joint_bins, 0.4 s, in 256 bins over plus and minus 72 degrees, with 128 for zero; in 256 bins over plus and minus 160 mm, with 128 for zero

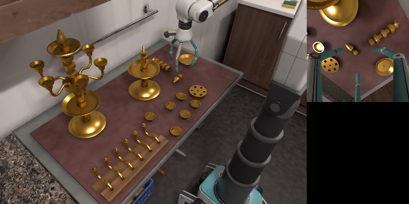R joints 80 35 -104 112 74 -75 148, 507 -79 103, 1 0 -100, 39 -92 0, 109, tips 0 -61 199, 53 31 200, -53 30 200. Torso joints 539. Base. Camera -80 708 791, 50 -51 -70, -71 -71 1

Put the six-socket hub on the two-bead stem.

122 128 119 149 112 127 124 158 128 128 128 128 128 128 128 128 128 128 128 128 128
